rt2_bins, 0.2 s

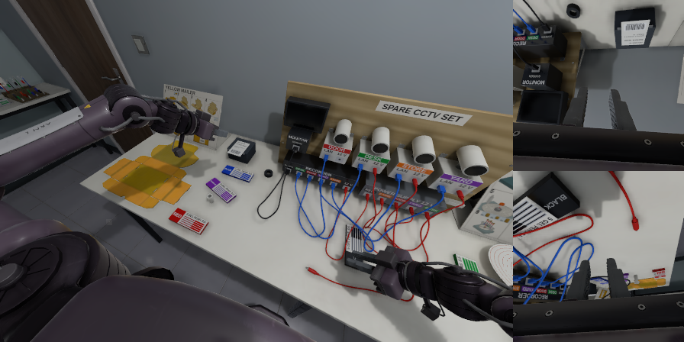R 395 -163 115, 27 63 -73, -92 40 0, 21. L 551 359 314, 76 -20 -62, 26 97 0, 28. Base. Head 24 46. Camera 127 33 659, 63 28 -72, 41 -91 0

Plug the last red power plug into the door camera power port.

0 112 153 109 126 129 155 206 128 128 128 128 128 128 191 128 128 128 128 128
